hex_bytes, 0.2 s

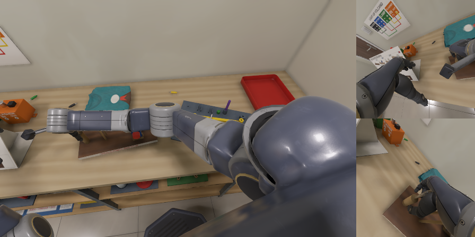R -419 578 353, -6 100 -3, -50 0 87, 28, tips 15 17 124, 16 76 125, 6 43 75, -10 40 66, -21 40 59. L -525 415 214, 0 100 0, 57 0 -82, 96, tips 15 12 123, 21 -106 124, 4 -106 125, -13 -107 122, -28 -104 102. Base. Camera 674, 0 80 60, 100 0 0

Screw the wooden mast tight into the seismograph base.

7E0802807800800800B51800800800800800800800800800800800800800800800800800800800800800000800800800800800800800800800800800800800800800800800800
